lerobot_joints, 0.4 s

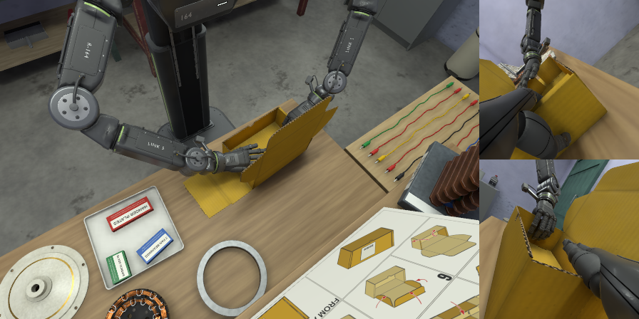R joints 54 48 -94 91 -21 19 87, 471 -77 19, 3 49 -87, 45 77 45, 24, tips 43 88 62, 23 120 82, 3 129 86, -15 121 82, -34 104 71. L joints 89 41 -135 94 -9 24 70, 450 113 29, 1 -20 -98, -2 98 -20, 4, tips 14 -33 102, 19 -49 104, 4 -49 103, -10 -51 101, -23 -54 91. Torso joints 753. Base. Camera 762 -369 778, -36 32 -88, 57 82 6
{"right_j1.pos": 54.5, "right_j2.pos": 48.1, "right_j3.pos": -93.8, "right_j4.pos": 90.8, "right_j5.pos": -20.7, "right_j6.pos": 18.5, "right_j7.pos": 87.3, "right_grip.pos": 30, "right_thumb_x.pos": 42.9, "right_thumb_y.pos": 88.0, "right_thumb_z.pos": 62.2, "right_index_x.pos": 22.7, "right_index_y.pos": 120.2, "right_index_z.pos": 81.7, "right_middle_x.pos": 3.4, "right_middle_y.pos": 128.8, "right_middle_z.pos": 85.8, "right_ring_x.pos": -14.5, "right_ring_y.pos": 121.3, "right_ring_z.pos": 81.7, "right_little_x.pos": -33.6, "right_little_y.pos": 104.0, "right_little_z.pos": 70.6, "left_j1.pos": 89.4, "left_j2.pos": 40.7, "left_j3.pos": -134.5, "left_j4.pos": 93.8, "left_j5.pos": -8.6, "left_j6.pos": 24.4, "left_j7.pos": 70.3, "left_grip.pos": 5, "left_thumb_x.pos": 13.9, "left_thumb_y.pos": -32.5, "left_thumb_z.pos": 102.0, "left_index_x.pos": 19.3, "left_index_y.pos": -48.7, "left_index_z.pos": 104.1, "left_middle_x.pos": 3.6, "left_middle_y.pos": -49.0, "left_middle_z.pos": 103.0, "left_ring_x.pos": -10.2, "left_ring_y.pos": -51.1, "left_ring_z.pos": 100.7, "left_little_x.pos": -23.2, "left_little_y.pos": -53.9, "left_little_z.pos": 91.2, "t1.pos": 752.6, "forward.pos": 0.0, "left.pos": 0.0, "turn_left.pos": 0.0}

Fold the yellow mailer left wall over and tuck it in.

{"right_j1.pos": 53.7, "right_j2.pos": 47.8, "right_j3.pos": -93.3, "right_j4.pos": 90.0, "right_j5.pos": -20.3, "right_j6.pos": 19.2, "right_j7.pos": 87.0, "right_grip.pos": 30, "right_thumb_x.pos": 43.3, "right_thumb_y.pos": 87.7, "right_thumb_z.pos": 62.3, "right_index_x.pos": 22.3, "right_index_y.pos": 120.0, "right_index_z.pos": 82.2, "right_middle_x.pos": 3.5, "right_middle_y.pos": 128.4, "right_middle_z.pos": 86.2, "right_ring_x.pos": -14.5, "right_ring_y.pos": 121.3, "right_ring_z.pos": 81.6, "right_little_x.pos": -33.7, "right_little_y.pos": 103.7, "right_little_z.pos": 71.0, "left_j1.pos": 88.3, "left_j2.pos": 40.3, "left_j3.pos": -133.9, "left_j4.pos": 92.9, "left_j5.pos": -8.4, "left_j6.pos": 24.6, "left_j7.pos": 69.9, "left_grip.pos": 0, "left_thumb_x.pos": 16.0, "left_thumb_y.pos": -52.4, "left_thumb_z.pos": 93.1, "left_index_x.pos": 17.0, "left_index_y.pos": -37.1, "left_index_z.pos": 99.5, "left_middle_x.pos": 3.4, "left_middle_y.pos": -43.4, "left_middle_z.pos": 101.4, "left_ring_x.pos": -10.3, "left_ring_y.pos": -49.9, "left_ring_z.pos": 100.6, "left_little_x.pos": -22.6, "left_little_y.pos": -52.5, "left_little_z.pos": 91.2, "t1.pos": 752.3, "forward.pos": 0.0, "left.pos": -0.1, "turn_left.pos": 0.0}
